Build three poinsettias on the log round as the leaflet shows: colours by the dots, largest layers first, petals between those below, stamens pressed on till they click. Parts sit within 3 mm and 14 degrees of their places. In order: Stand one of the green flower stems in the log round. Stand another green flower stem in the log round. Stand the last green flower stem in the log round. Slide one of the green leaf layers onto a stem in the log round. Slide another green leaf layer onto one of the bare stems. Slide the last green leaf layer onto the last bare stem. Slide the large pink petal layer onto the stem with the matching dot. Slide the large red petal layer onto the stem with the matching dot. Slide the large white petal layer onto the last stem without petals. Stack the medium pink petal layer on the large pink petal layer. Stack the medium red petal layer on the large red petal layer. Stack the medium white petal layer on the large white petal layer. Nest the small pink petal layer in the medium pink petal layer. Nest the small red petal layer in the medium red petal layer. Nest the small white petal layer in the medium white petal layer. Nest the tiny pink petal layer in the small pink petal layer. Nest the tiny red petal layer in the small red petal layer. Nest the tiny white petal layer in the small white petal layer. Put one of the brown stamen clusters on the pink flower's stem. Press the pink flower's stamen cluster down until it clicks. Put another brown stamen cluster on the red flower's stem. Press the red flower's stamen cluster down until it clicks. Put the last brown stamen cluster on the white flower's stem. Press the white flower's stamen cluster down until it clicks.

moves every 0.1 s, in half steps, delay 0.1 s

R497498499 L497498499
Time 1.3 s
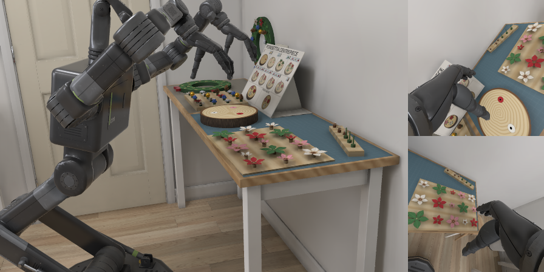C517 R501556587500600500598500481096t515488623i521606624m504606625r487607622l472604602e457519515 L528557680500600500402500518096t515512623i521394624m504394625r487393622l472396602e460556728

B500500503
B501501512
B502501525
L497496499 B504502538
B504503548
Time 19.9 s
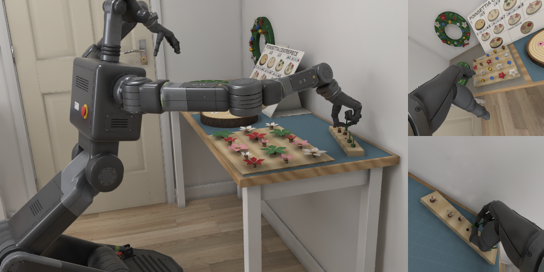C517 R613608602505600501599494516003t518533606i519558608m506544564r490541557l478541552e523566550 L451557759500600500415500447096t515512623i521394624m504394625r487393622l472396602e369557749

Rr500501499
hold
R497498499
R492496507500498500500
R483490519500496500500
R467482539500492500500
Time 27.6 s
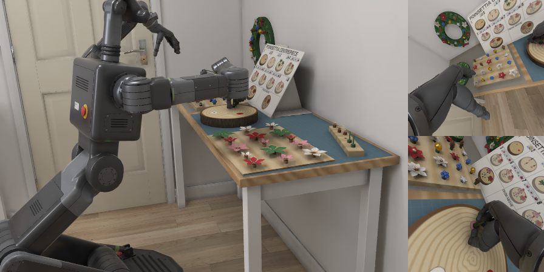C517 R524614709503600502551497586012t518528606i518566608m506544573r490540562l479539558e519567608 L451557759500600500415500447096t515512623i521394624m504394625r487393622l472396602e369557749

Rr500500502
Rr500500502
Rm500500501r500500502
R499490498
R499480498
R502458495
R506434490e501462497
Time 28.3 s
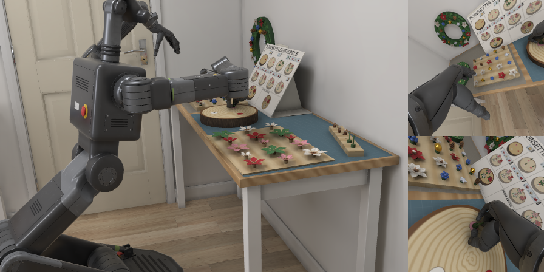C517 R524612709503600502551497586012t518528606i518566608m506544574r490540566l479540559e519565608 L451557759500600500415500447096t515512623i521394624m504394625r487393622l472396602e369557749

R519430472500504500500
R537454448500508500500
R556482424500514500500t499499500i499501500
R566498409500516500500
R570502402500518500500e522500415
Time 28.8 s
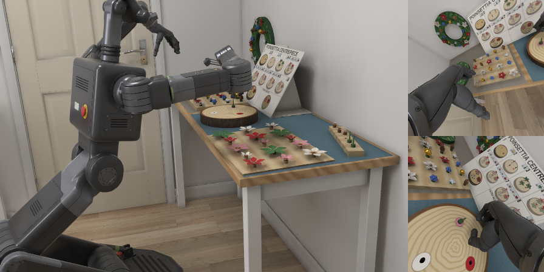C517 R530602701504600502555496583012t518528606i517566608m506544574r490540566l479540559e522560600 L451557759500600500415500447096t515512623i521394624m504394625r487393622l472396602e369557749

R570502402500518500500e517500415
R570500402500520500500e512500418
R571502401500520500500e508506420
R572504403500522500500e505506422
R572504403500522500500e501506424
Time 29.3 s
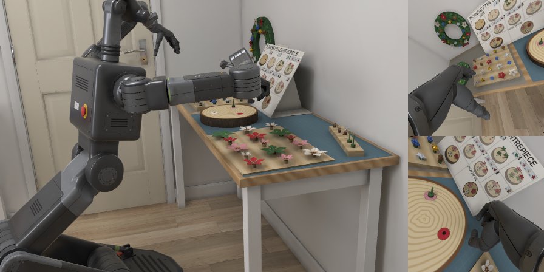C517 R549602675504600502569496573013t517527606i517567608m506544574r490540566l479540559e526561575 L451557759500600500415500447096t515512623i521394624m504394625r487393622l472396602e369556749

R571504401500522500500e499506428
R571500401500524500500e494504428
R570500402500524500500e492504436
R571500401502524499500e491504441
R571502401502522499500e489506442
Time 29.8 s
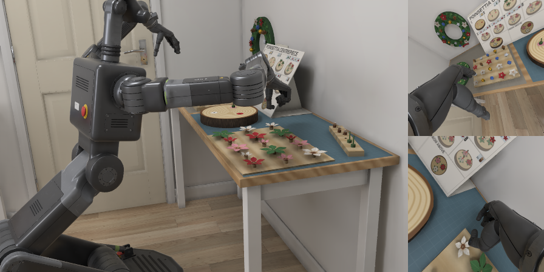C517 R566603652504600501581496558013t517527606i517567608m506544574r490540566l479540559e525562559 L451556759500600500415500447096t515512623i521394624m504394625r487393622l472396602e369556749

R571504401500522500500e488506445
R572504403500522500500e488504454
R571504401500524500500
R571502404502524499500
R568502403502524499500
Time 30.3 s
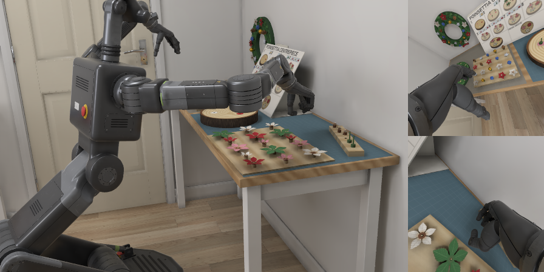C517 R582605632504600501590495544013t517527606i517567608m506544574r490540566l479540559e522563549 L451557759500600500415500447096t515512623i521394624m504394625r487393622l472396602e369556749

R566502409500522500500
R564502412500522500500
R562502413499518498500e493498483
R564502410501516497500e494496485
R564502410499514498500
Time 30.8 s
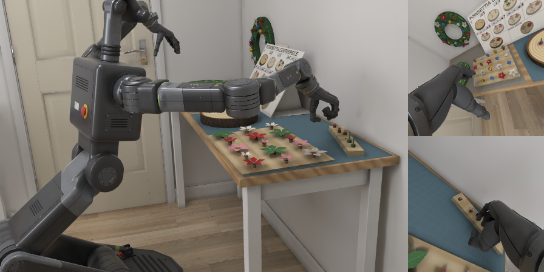C517 R599606608505600501597495525013t517527606i517567608m506544574r490540566l479540559e520564542 L451557759500600500415500447096t515512623i521394624m504394625r487393622l472396602e369556749

R562504413500512500500
R549502432500510500500
R535502451502508499500
R518498474
R505498488499502498500
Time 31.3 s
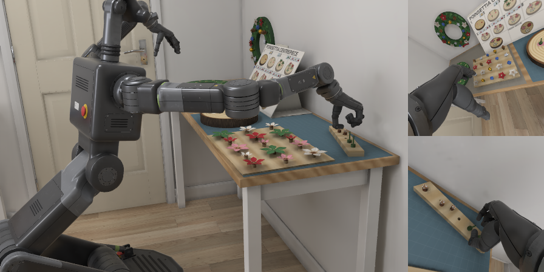C517 R611607591505600501598495517013t517527606i517567608m506544574r490540566l479540559e520565542 L451557759500600500415500447096t515512623i521394624m504394625r487393622l472396602e369556749

hold
hold
hold
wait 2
R499496503
hold
